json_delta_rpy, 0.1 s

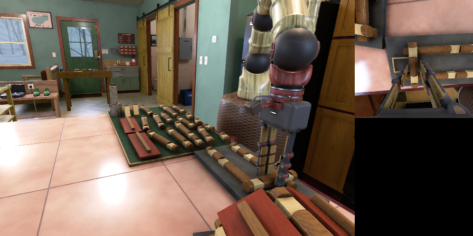R 606 362 62, -1 0 -100, -39 -92 0, 36. Camera 1075 524 331, -66 -69 -30, -73 68 1

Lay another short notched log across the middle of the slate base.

{"arm": {"position": {"x": -4.1, "y": -12.9, "z": 12.7}, "rotation": {"roll": 0.0, "pitch": -0.1, "yaw": -2.3}, "grip": 0.25}}
